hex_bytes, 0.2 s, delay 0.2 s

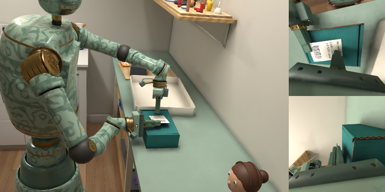R 127 683 1113, 97 1 24, 4 98 -17, 0. L 130 674 1214, 3 98 -21, 18 20 96, 0. Base. Camera 784, 4 44 90, 100 -10 0

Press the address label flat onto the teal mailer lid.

800800800800800800FFF80E80E853800800800FFF800800800
